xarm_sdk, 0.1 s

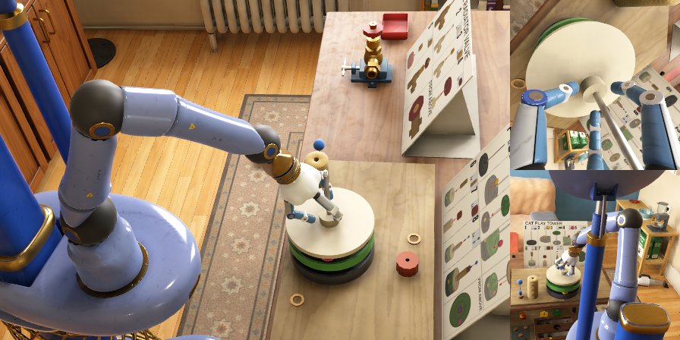R 462 219 161, 38 22 -90, 77 47 44, 54, tips 0 -35 146, 30 18 147, -30 17 147. Base. Camera 796 -711 1311, -32 62 -71, 93 33 -13
arm.set_servo_cartesian([462.3, 218.7, 160.8, 154.2, 0.6, 121.5])
arm.set_gripper_position(320)
arm.move_thumb(0.0, -35.0, 146.4)
arm.move_index(29.9, 17.6, 147.0)
arm.move_middle(-30.0, 17.5, 146.6)
base.move(0.0, 0.0, 0.0)

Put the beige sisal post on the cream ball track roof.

arm.set_servo_cartesian([451.1, 214.8, 182.0, 152.5, 0.3, 123.5])
arm.set_gripper_position(318)
arm.move_thumb(0.0, -35.1, 146.4)
arm.move_index(29.8, 17.4, 147.0)
arm.move_middle(-29.7, 18.1, 146.6)
